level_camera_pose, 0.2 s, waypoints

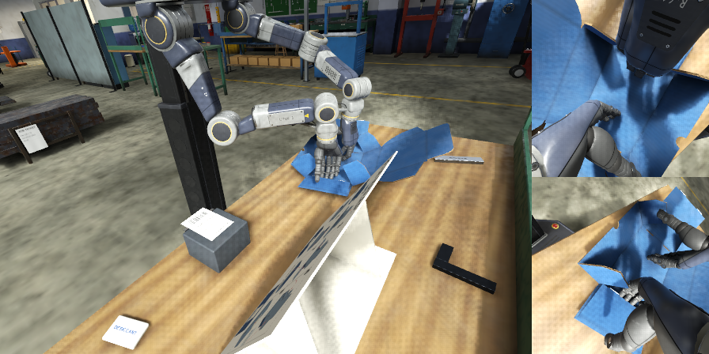R 141 485 756, -18 90 -40, 39 44 81, 69, tips 15 6 125, 21 90 125, 4 90 125, -12 88 122, -27 89 109. L 211 464 934, -46 67 58, -42 -75 52, 96, tips 15 13 123, 21 -102 125, 4 -105 125, -12 -106 122, -28 -105 102. Base. Camera 521, -4 53 85, 100 8 0
R535621439482590460539544581069t500500500i500500500m500500500r500500500l500500500 L553616484454567558458425552096t500500500i500500500m500500500r500500500l500500500 B500500500

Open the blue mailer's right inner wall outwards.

R534621436481590460539544581056t500499500i500497500m500497500r499500500l500501500 L552619485451564560460423550096i500495498m498469488r499489497
